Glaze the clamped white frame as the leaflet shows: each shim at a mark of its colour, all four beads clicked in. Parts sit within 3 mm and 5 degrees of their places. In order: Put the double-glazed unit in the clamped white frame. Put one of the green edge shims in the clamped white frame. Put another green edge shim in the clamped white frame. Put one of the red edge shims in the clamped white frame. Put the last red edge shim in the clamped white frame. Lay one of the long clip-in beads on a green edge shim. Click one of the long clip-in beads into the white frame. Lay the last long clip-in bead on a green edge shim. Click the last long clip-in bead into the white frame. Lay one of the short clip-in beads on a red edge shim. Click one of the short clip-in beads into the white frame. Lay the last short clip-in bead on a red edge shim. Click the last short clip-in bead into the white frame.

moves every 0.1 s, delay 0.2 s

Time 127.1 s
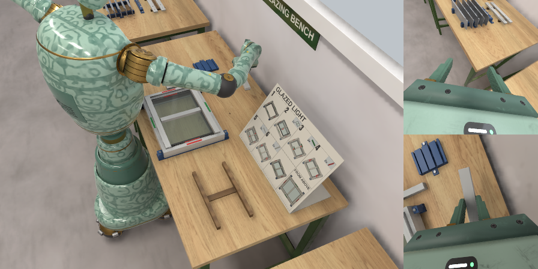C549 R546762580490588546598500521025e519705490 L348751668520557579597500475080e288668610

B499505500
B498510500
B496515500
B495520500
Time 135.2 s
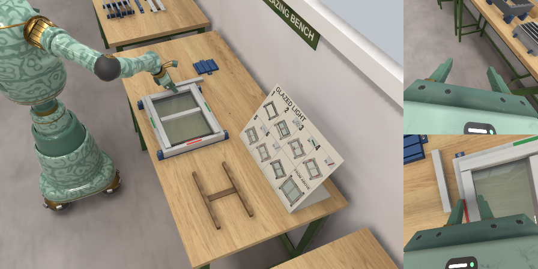C549 R466770558544588517537500407034e414685492 L251751714520557580597500476080e191668656

R500500500500499500466
hold
R499500499500500500500
hold
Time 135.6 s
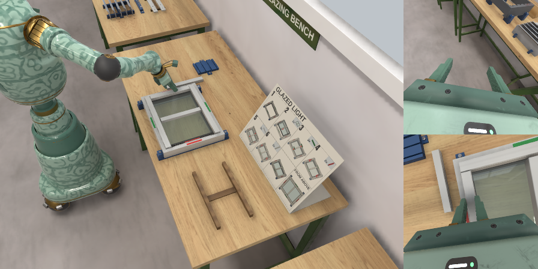C549 R466770558544588518537500407000e414685492 L251751714520557580597500476080e191668656

R500500500
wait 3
R500501500
R500503500
R500505500
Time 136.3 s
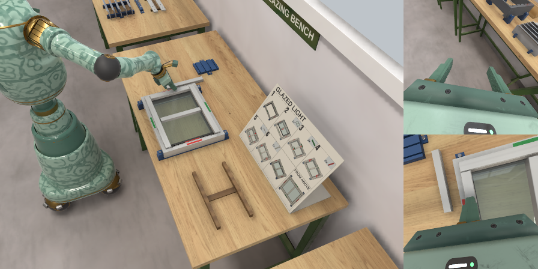C549 R466770558544588517537500407000e414685493 L251751714520557580597500476080e191668656

R500505499
R500505499
R499508499
R499510499
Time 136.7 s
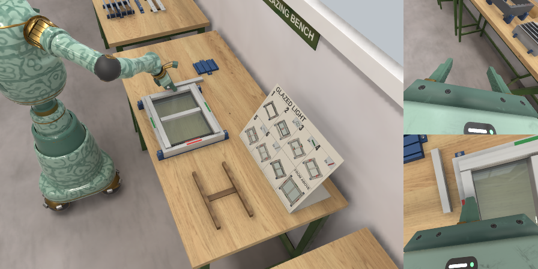C549 R466772558544588518537500407000e414686493 L251751714520557580597500476080e191668656

R499512499
R499515499
R500516499
R502501500500500501500
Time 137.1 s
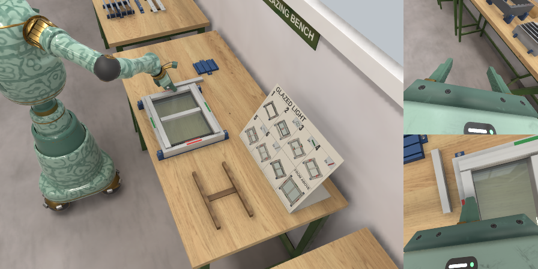C549 R466772558545587518537500407000e414686493 L250751714520557580597500476080e191668656

R501502500
R501502500
hold
hold
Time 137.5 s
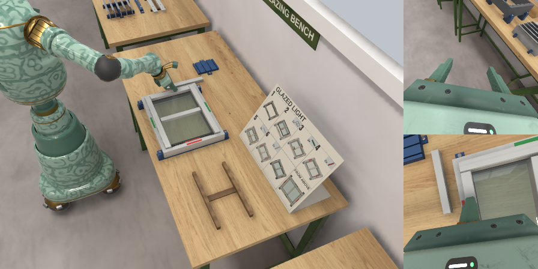C549 R467772558545587518537500407000e414686493 L251751714520557580597500476080e191668656

R499502499499500501500
R498501499
R498497499
R498492499
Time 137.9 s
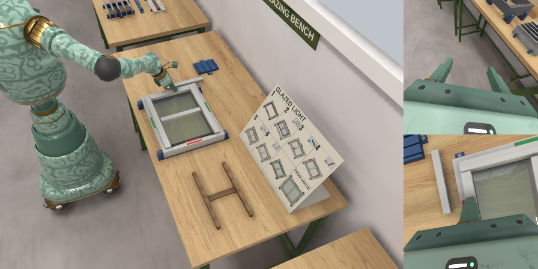C549 R467772558545588518537500407000e414686493 L251751714520557580597500476080e191668656

R499491500
R499495500500500501500
hold
hold
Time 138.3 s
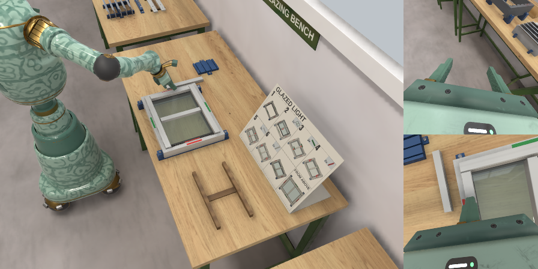C549 R466769558544588517537500407000e413685492 L251751714520557580597500476080e191668656

R500491501
R502482504
R510482517
R519489532500500500540
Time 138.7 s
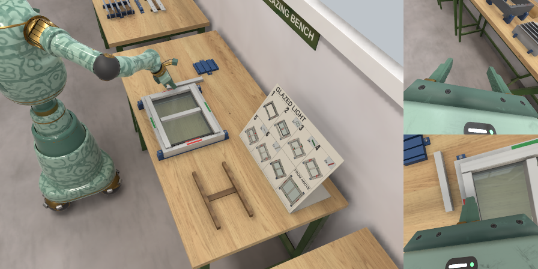C549 R466766559544588518537500407000e413683492 L251751714520557580597500476080e191668656

R524496543500500500540
R525499546500501500540
R525500546
R523502542
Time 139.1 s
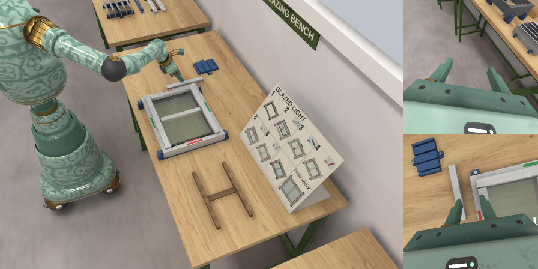C549 R476763575543588517537500407056e418696503 L251751714520557580597500476080e191668656

R516509528
R508514514
R503510504
hold
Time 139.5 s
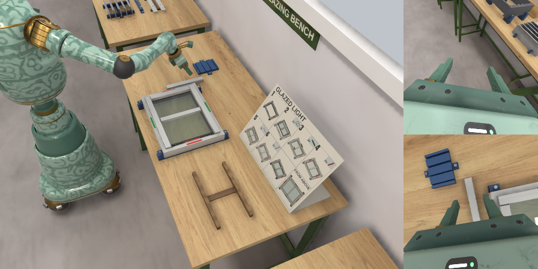C549 R483767588543589517536500407056e421704517 L251751714520557579597500476080e191668656

hold
hold
hold
R500511500500500500489
R500521500
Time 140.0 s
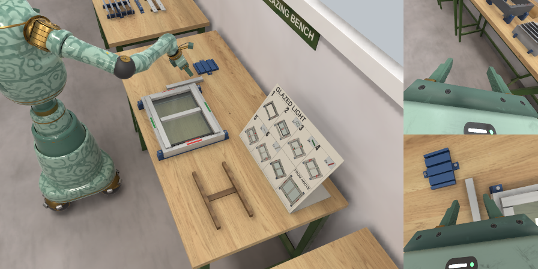C549 R483767588544588517536500407056e421705518 L251751714520557580597500476080e191668656

R500525500
R501521499
R500513499
hold
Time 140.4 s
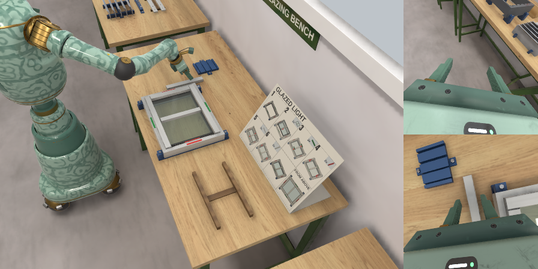C549 R483777588544588517537500407045e420709520 L251751714520557580597500476080e191668656

hold
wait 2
R500505500
R500511500
R500514501
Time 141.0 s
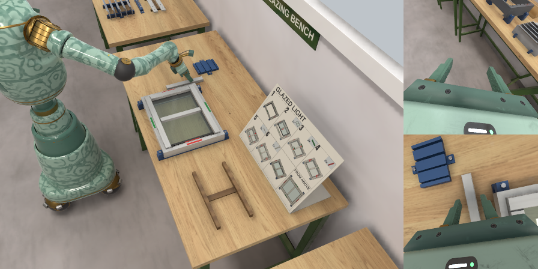C549 R483778588544588517536500407045e420710520 L251751714520557580597500476080e191668656

R500512500
R500507500
hold
hold
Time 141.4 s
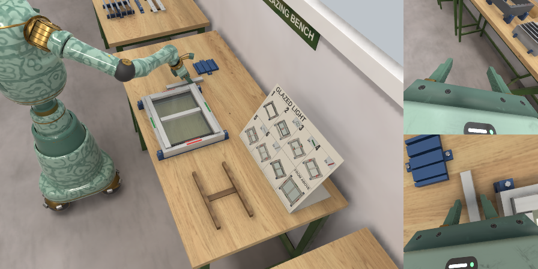C549 R483783588544588517537500407045e419712522 L251751714520557580597500476080e191668656

R499500500500500501460
R499500499500500501460
R500499500500500500470
hold
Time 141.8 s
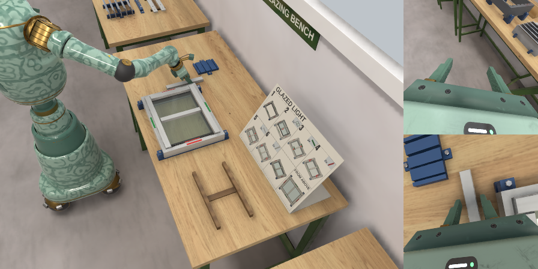C549 R483784588543589517536500407025e419712522 L251751714520557580597500476080e191668656

hold
hold
R500492499
R500484499
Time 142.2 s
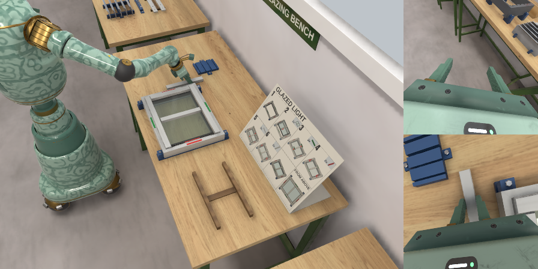C549 R483783588543589517536500407025e419712522 L251751714520557580597500476080e191668656

R500472500
R499463498
R501460486
R503464472500500501500
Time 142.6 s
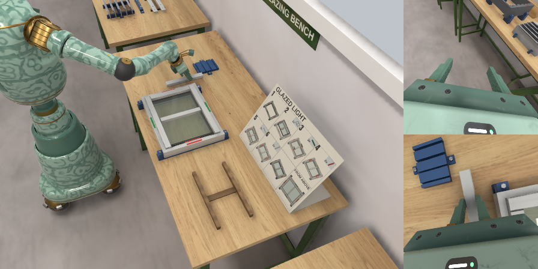C549 R483773588544588517537500407025e421707519 L251751714520557580597500476080e191668656

R505477459
R507491450499500502500
R507499446
R507499446
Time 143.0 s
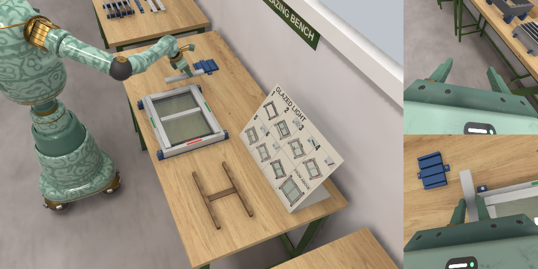C549 R485763572542589517537500407025e419698506 L251751714520557580597500476080e191668656

R507499447500500501500
R507499445500500502500
R507500446
R507500446499500501500
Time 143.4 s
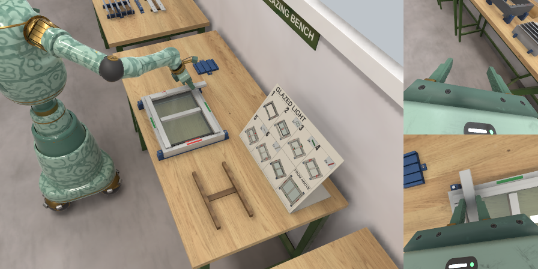C549 R488763549541590516537501407025e415687495 L251751714520557580597500476080e191668656

R507500447499500501500
R507499446499500502500
R507499446
R507499446499500501500
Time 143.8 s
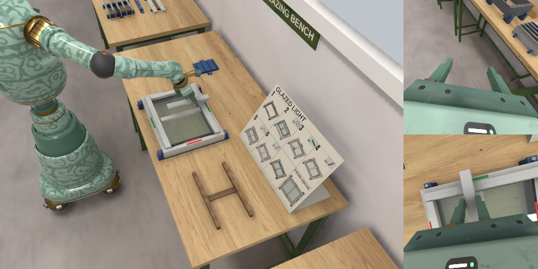C549 R490763526539591516537500407025e411678489 L251751714520557580597500476080e191668656

R507499446499500501500
R506500447
R506500448499500501500
R506500450499500501500
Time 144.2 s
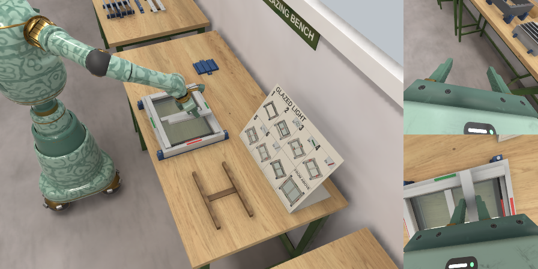C549 R493763503537591515537500407025e410676487 L251751714520557580597500476080e191668656

R505504463
R503507478
R501506490
hold
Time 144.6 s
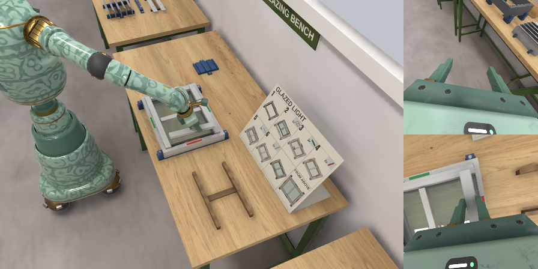C549 R495765487537592514537500407025e411681488 L251751713520557580597500476080e191668656

hold
hold
hold
R499504501500500501500
R497509501
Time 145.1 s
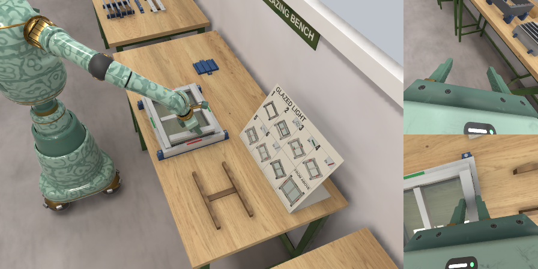C549 R495765486537592514537499407025e411681489 L251751714520557580597500476080e191668656

R497511501
R499510500
R502507501
R504505502
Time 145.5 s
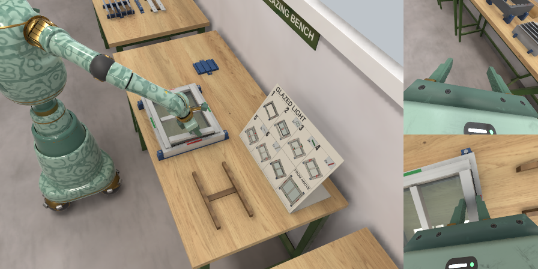C549 R494770486536592514537500407025e412684490 L251751714520557580597500476080e191668656

R505504502500500499500
R504503501501500498500
R504504501502500496500
R503506501502500495500
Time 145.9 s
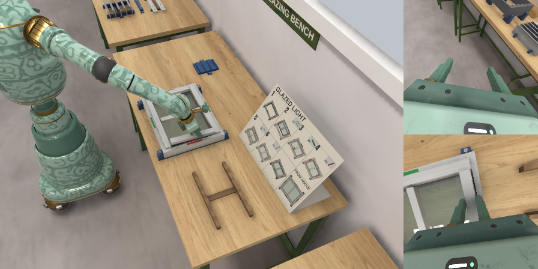C549 R495771487536592515537500407025e412687491 L251751714520557580597500476080e191668656

R503506500501501495500
R503505499501501496500
R503503497
R503503496
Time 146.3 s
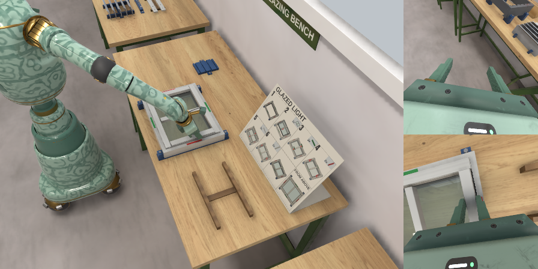C549 R495773487542589516537500407025e412686490 L250751714520557580597500476080e191668656

hold
R502501499500500498510
R502501500500500498509
R501500500
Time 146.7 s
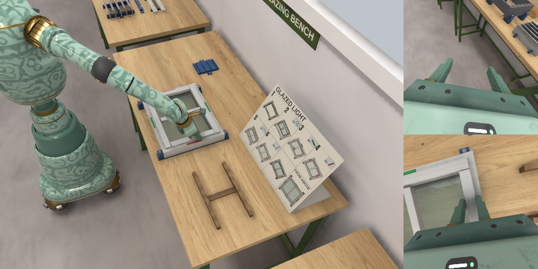C549 R495774486542589517537500407035e412686490 L251751714520557580597500476080e191668656

R499496500
R499492501
R499490501
R499492501
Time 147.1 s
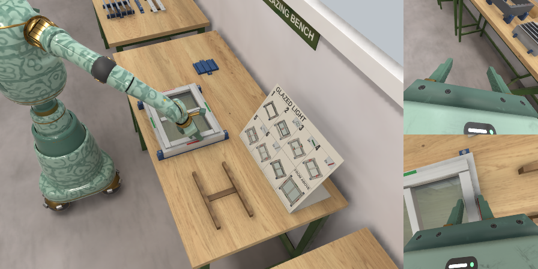C549 R495773486543589517537500407034e412685490 L251751714520557580597500476080e191668656

R499495500
hold
hold
R500500500500500501466
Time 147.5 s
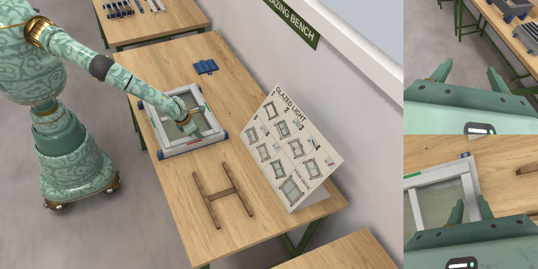C549 R495770486543589516537499407034e411683489 L251751714520557580597500476080e191668656

hold
hold
hold
hold
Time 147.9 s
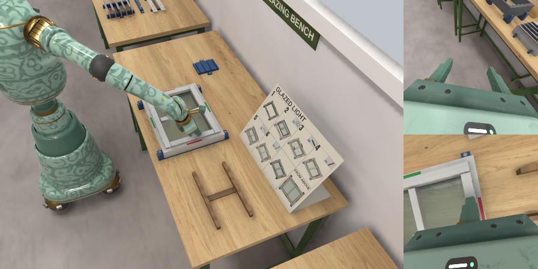C549 R495770486543589516537500407000e411683489 L251751714520557580597500476080e191668656

hold
R499501500
R499503500
R500505500
R500505500
R500505500
R500507500
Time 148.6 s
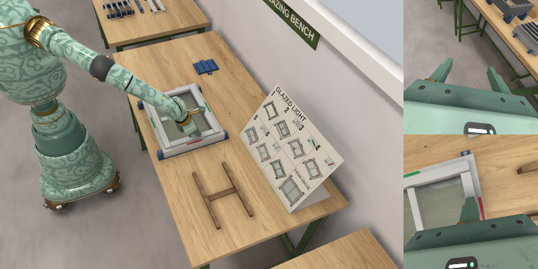C549 R495772486543589517536500407000e411684489 L251751714520557580597500476080e191668656

R500510500
R500512500
R500515500
R500517500500499501500
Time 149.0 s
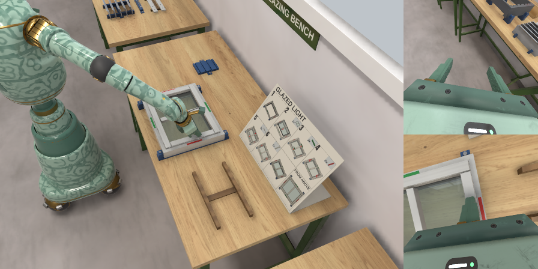C549 R495772486544588517536500407000e412685490 L250751714520557579597500476080e191668656

R500519500
R502503499500500501500
R501503499
hold
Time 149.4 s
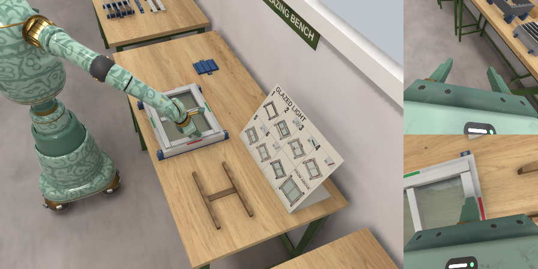C549 R495772486545588517537500407000e412685490 L250752714520557579597500476080e191668656

hold
hold
hold
R498498501499499501500
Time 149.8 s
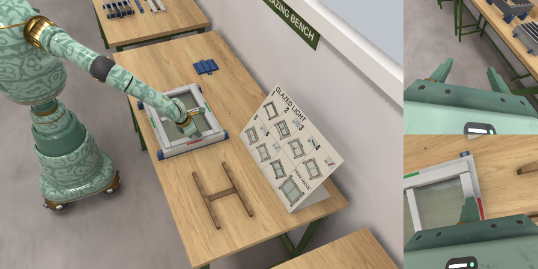C549 R495772486544588517536500407000e411685489 L251751714520557580597500476080e191668656

R498493501
R499492500
hold
hold
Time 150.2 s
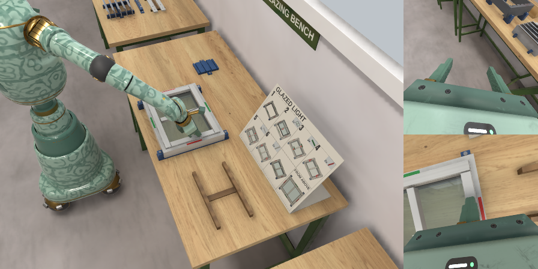C549 R495770486543589517537499407000e411682489 L251751714520557580597500476080e191668656

hold
R500490500
R499479500500500500540
R496468498500500500540
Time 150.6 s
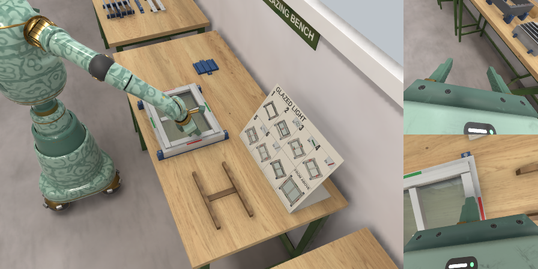C549 R495769486543589517537500407000e411681488 L251751714520557580597500476080e191668656

R492462497500500500540
R487455495500500501540
R484450494500500501538
R483449493
